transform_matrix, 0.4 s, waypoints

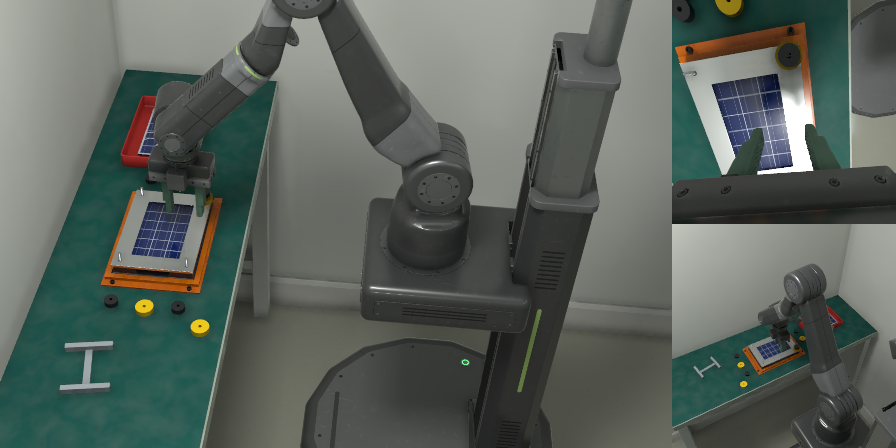R 508 -19 83, 0 0 -100, -100 8 0, 46. Base. Camera 167 1401 1376, 3 -74 -68, -100 -8 4
matrix: -0.078 -0.997 0.000 0.508 -0.997 0.078 -0.002 -0.019 0.002 0.000 -1.000 0.083; gripper: 0.046
base: 0.000 0.000 0.000

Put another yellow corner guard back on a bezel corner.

matrix: 0.716 -0.698 -0.003 0.527 -0.698 -0.716 0.006 0.068 -0.006 -0.002 -1.000 0.083
